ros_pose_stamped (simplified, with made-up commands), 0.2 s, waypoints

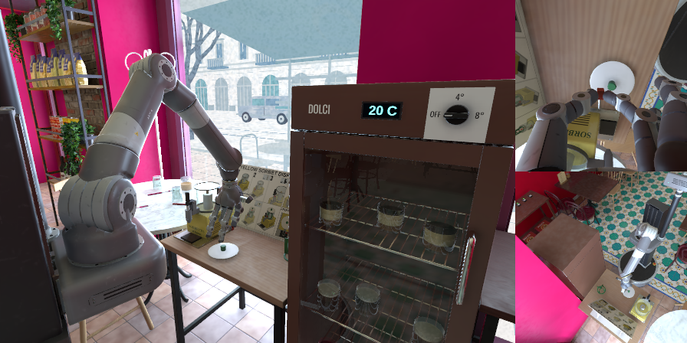R 550 260 126, 6 9 -99, -96 -28 -8, 7, tips 0 -17 175, 30 95 176, 0 13 177, -30 100 175. Base. Camera -32 -650 639, 60 76 -26, 78 -62 -1
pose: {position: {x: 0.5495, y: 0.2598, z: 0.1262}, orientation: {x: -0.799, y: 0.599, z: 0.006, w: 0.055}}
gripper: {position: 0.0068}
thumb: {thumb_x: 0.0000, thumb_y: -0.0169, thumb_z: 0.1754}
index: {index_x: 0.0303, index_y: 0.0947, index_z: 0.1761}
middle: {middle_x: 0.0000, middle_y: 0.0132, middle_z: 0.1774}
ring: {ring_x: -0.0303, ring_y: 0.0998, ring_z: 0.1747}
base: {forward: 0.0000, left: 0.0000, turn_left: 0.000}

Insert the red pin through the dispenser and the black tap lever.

pose: {position: {x: 0.5396, y: 0.2783, z: 0.1360}, orientation: {x: -0.799, y: 0.597, z: -0.005, w: 0.068}}
gripper: {position: 0.0000}
thumb: {thumb_x: 0.0000, thumb_y: -0.0082, thumb_z: 0.1723}
index: {index_x: 0.0303, index_y: 0.0943, index_z: 0.1762}
middle: {middle_x: 0.0000, middle_y: -0.0001, middle_z: 0.1721}
ring: {ring_x: -0.0303, ring_y: 0.0996, ring_z: 0.1748}
